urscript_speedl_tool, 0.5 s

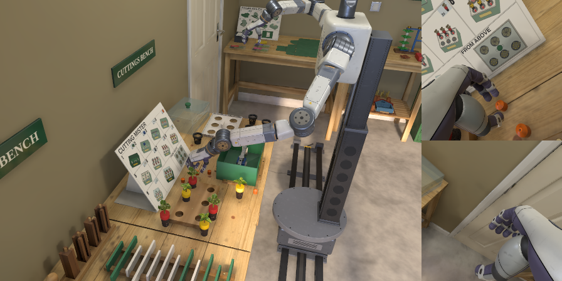R 253 586 1975, 0 100 0, -97 0 26, 65, tips 14 7 125, 21 87 125, 4 87 125, -12 88 122, -27 88 109. L -38 940 1214, -5 100 2, 96 5 -26, 26, tips 15 -26 124, 24 -68 125, 6 -68 125, -10 -40 66, -21 -39 60. Base. Camera 1771, 1 54 84, 100 -2 0

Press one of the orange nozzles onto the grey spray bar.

speedl(in_tool([0.000, 0.000, 0.000, 0.00, 0.00, 0.00]), a=5) # right
rq_move(82) # right
set_thumb([0.000, 0.000, 0.000]) # right
set_index([0.000, 0.000, 0.000]) # right
set_middle([0.000, 0.000, 0.000]) # right
set_ring([0.000, 0.000, 0.000]) # right
set_little([0.000, 0.000, 0.000]) # right
speedl(in_tool([0.000, 0.000, 0.009, 0.00, 0.00, 0.00]), a=5) # left
rq_move(205) # left
set_thumb([0.000, -0.009, 0.000]) # left
set_index([0.000, 0.008, 0.000]) # left
set_middle([0.000, 0.008, 0.000]) # left
set_ring([0.000, 0.000, 0.000]) # left
set_little([0.000, 0.000, 0.000]) # left
set_base([0.000, 0.000, 0.000])
